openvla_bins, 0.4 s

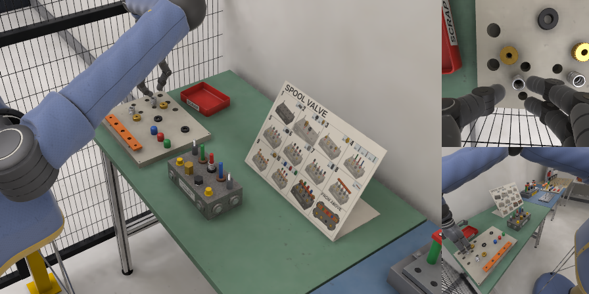R -245 -216 2025, 0 77 63, -83 36 -44, 25, tips 0 -24 177, 15 23 178, -15 23 178. Base. Camera 1174, 0 -78 -63

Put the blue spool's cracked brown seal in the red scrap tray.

128 128 128 128 128 128 238 128 80 129 128 177 129 128 178 128 128 128 128
